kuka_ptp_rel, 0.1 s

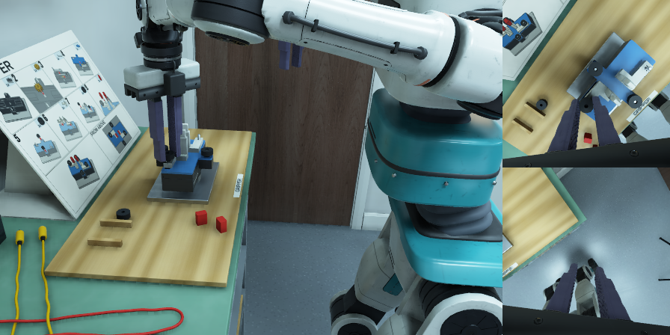R joints 117 76 -91 132 -68 104 100, 301 -301 209, 0 0 -100, -66 -75 0, 31. L joints 104 10 -108 74 -73 80 21, 515 30 108, 1 0 -100, -64 -77 -1, 23. Torso joints 370. Base. Camera 278 780 469, 9 -89 -45, -99 -11 3

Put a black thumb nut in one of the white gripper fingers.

L: PTP_REL {A1 -0.62, A2 0.33, A3 1.06, A4 0.14, A5 -0.85, A6 0.56, A7 -11.74}
L: GRIP(0.0)
